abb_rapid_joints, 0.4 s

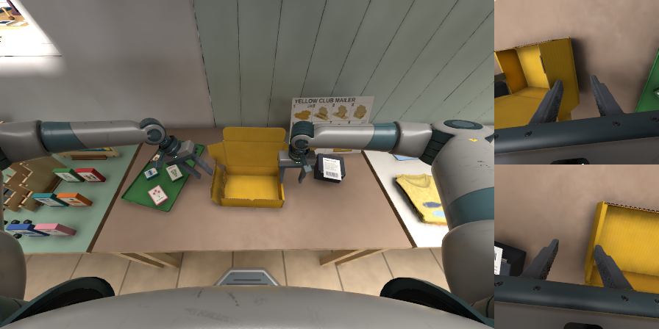R joints 75 39 -98 112 72 -82 77, 523 -184 913, 0 -5 -100, 2 100 -5, 70. L joints 81 52 -105 110 95 -49 50, 533 180 946, -1 -46 -89, 3 89 -46, 54. Torso joints 830. Base. Head 0 53. Camera 126 1 1547, 60 0 -80, 0 -100 0
T_ROB_R: MoveAbsJ [74.9,38.6,-97.9,111.7,71.6,-81.6,77.2], vmax, fine, tool0;
T_ROB_R: g_MoveTo 70.2;
T_ROB_L: MoveAbsJ [81.1,52.1,-105.1,109.9,95.0,-49.0,49.6], vmax, fine, tool0;
T_ROB_L: g_MoveTo 53.7;
Set_torso [829.6];
Set_base [0.0,0.0,0.0];
Set_head [0.1,52.8];

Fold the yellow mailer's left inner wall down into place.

T_ROB_R: MoveAbsJ [74.1,37.3,-98.9,110.3,70.4,-82.0,77.9], vmax, fine, tool0;
T_ROB_R: g_MoveTo 72.3;
T_ROB_L: MoveAbsJ [76.6,45.0,-104.7,108.1,91.3,-42.5,54.8], vmax, fine, tool0;
T_ROB_L: g_MoveTo 53.9;
Set_base [0.0,-0.1,0.0];
Set_head [0.2,52.8];
